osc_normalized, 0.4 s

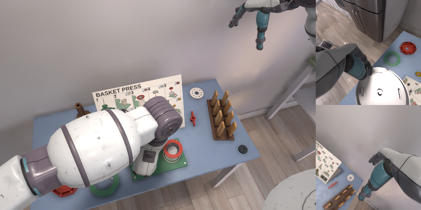R 657 -371 533, 0 0 -100, 100 0 0, 119, tips 21 -14 152, 30 130 154, 6 130 155. L 491 143 320, 42 -10 -90, 75 -53 40, 0, tips 22 -47 153, 29 -64 154, 6 -66 154. Base. Camera 248 231 1018, 48 -28 -83, -48 -88 3

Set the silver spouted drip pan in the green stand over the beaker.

[0.000, 0.000, 0.000, 0.000, 0.000, 0.000, -1.00, 0.000, 0.000, 0.000, 0.000, 0.000, 0.000, 0.000, 0.000, 0.000, 0.002, -0.003, -0.280, 0.000, 0.000, 0.000, 0.99, 0.000, 0.000, 0.000, 0.000, 0.000, 0.000, 0.000, 0.000, 0.000, 0.000, 0.000, 0.000]
